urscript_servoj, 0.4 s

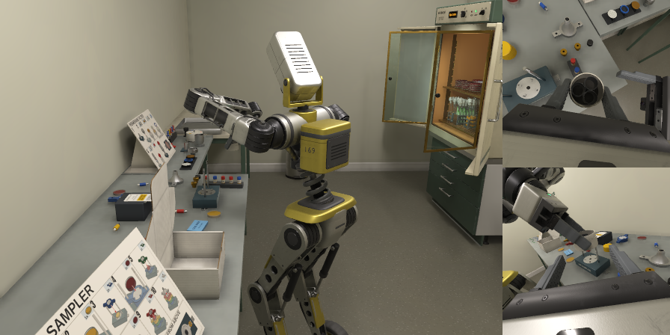R joints 34 36 -32 89 -48 69 -78, 447 -71 198, -8 100 0, 100 8 0, 82. L joints 110 12 -103 114 -111 85 109, 439 0 211, 60 6 -80, 9 -100 0, 57. Torso joints 397. Base. Camera -951 1226 687, 69 -66 -30, -70 -72 -1
servoj([0.5897, 0.6285, -0.5652, 1.5579, -0.8348, 1.2130, -1.3594]) # right
rq_move(65) # right
servoj([1.9239, 0.2175, -1.8013, 1.9826, -1.9380, 1.4811, 1.8969]) # left
rq_move(123) # left
set_torso([0.397])
set_base([0.000, 0.000, 0.0000])

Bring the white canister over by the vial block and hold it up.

servoj([0.6226, 0.5277, -0.6503, 1.6124, -0.9295, 1.0783, -1.2928]) # right
servoj([1.9237, 0.2188, -1.8018, 1.9832, -1.9384, 1.4813, 1.8968]) # left
rq_move(137) # left
set_base([0.000, 0.000, -0.0001])
